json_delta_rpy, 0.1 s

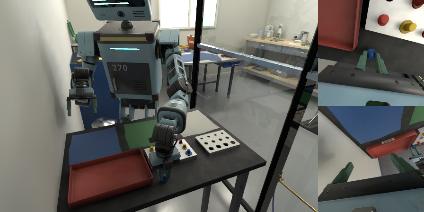R 432 -141 193, 63 22 -75, -33 94 -1, 110. L 621 296 33, -1 0 -100, -50 86 0, 24. Base. Camera 1164 374 629, -88 -15 -45, -17 99 -2

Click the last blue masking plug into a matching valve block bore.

{}
